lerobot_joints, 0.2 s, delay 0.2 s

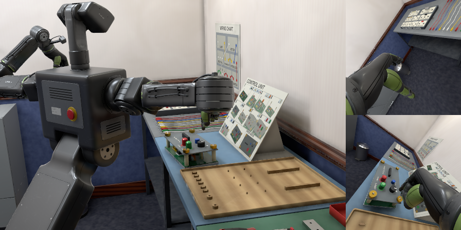R joints 48 102 -60 134 114 -22 -25, 359 -259 161, 19 29 -94, 72 61 34, 0, tips 21 44 80, 18 47 124, 6 44 75, -10 40 67, -23 38 59. L joints 108 104 -64 117 86 -99 29, 298 500 322, 0 0 -100, -94 -35 0, 96, tips 15 12 123, 21 -106 124, 4 -106 125, -13 -107 122, -28 -104 102. Torso joints 358. Base. Camera -821 -1066 579, 75 61 -25, 62 -78 -5
{"right_j1.pos": 48.2, "right_j2.pos": 102.0, "right_j3.pos": -60.0, "right_j4.pos": 133.6, "right_j5.pos": 114.5, "right_j6.pos": -22.2, "right_j7.pos": -24.6, "right_grip.pos": 0, "right_thumb_x.pos": 21.3, "right_thumb_y.pos": 44.3, "right_thumb_z.pos": 80.1, "right_index_x.pos": 17.7, "right_index_y.pos": 47.1, "right_index_z.pos": 124.4, "right_middle_x.pos": 6.0, "right_middle_y.pos": 44.0, "right_middle_z.pos": 74.5, "right_ring_x.pos": -10.3, "right_ring_y.pos": 40.1, "right_ring_z.pos": 66.5, "right_little_x.pos": -22.7, "right_little_y.pos": 38.5, "right_little_z.pos": 59.2, "left_j1.pos": 107.7, "left_j2.pos": 104.1, "left_j3.pos": -64.4, "left_j4.pos": 117.1, "left_j5.pos": 86.1, "left_j6.pos": -98.7, "left_j7.pos": 29.3, "left_grip.pos": 100, "left_thumb_x.pos": 15.1, "left_thumb_y.pos": 12.0, "left_thumb_z.pos": 123.1, "left_index_x.pos": 21.1, "left_index_y.pos": -105.7, "left_index_z.pos": 124.2, "left_middle_x.pos": 4.0, "left_middle_y.pos": -106.2, "left_middle_z.pos": 125.3, "left_ring_x.pos": -12.5, "left_ring_y.pos": -106.9, "left_ring_z.pos": 121.5, "left_little_x.pos": -28.1, "left_little_y.pos": -104.4, "left_little_z.pos": 102.2, "t1.pos": 358.2, "forward.pos": 0.0, "left.pos": 0.0, "turn_left.pos": 0.0}

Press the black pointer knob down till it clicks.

{"right_j1.pos": 51.2, "right_j2.pos": 105.0, "right_j3.pos": -62.3, "right_j4.pos": 133.9, "right_j5.pos": 121.1, "right_j6.pos": -23.4, "right_j7.pos": -30.8, "right_grip.pos": 0, "right_thumb_x.pos": 21.3, "right_thumb_y.pos": 44.4, "right_thumb_z.pos": 79.8, "right_index_x.pos": 17.9, "right_index_y.pos": 47.1, "right_index_z.pos": 124.5, "right_middle_x.pos": 6.0, "right_middle_y.pos": 44.0, "right_middle_z.pos": 74.4, "right_ring_x.pos": -10.3, "right_ring_y.pos": 39.7, "right_ring_z.pos": 66.8, "right_little_x.pos": -22.6, "right_little_y.pos": 38.6, "right_little_z.pos": 59.9, "left_j1.pos": 107.7, "left_j2.pos": 104.1, "left_j3.pos": -64.4, "left_j4.pos": 117.1, "left_j5.pos": 86.1, "left_j6.pos": -98.7, "left_j7.pos": 29.3, "left_grip.pos": 100, "left_thumb_x.pos": 15.1, "left_thumb_y.pos": 12.0, "left_thumb_z.pos": 123.1, "left_index_x.pos": 21.1, "left_index_y.pos": -105.6, "left_index_z.pos": 124.2, "left_middle_x.pos": 4.0, "left_middle_y.pos": -106.2, "left_middle_z.pos": 125.3, "left_ring_x.pos": -12.5, "left_ring_y.pos": -106.9, "left_ring_z.pos": 121.5, "left_little_x.pos": -28.1, "left_little_y.pos": -104.4, "left_little_z.pos": 102.2, "t1.pos": 358.2, "forward.pos": 0.1, "left.pos": 0.0, "turn_left.pos": 0.0}
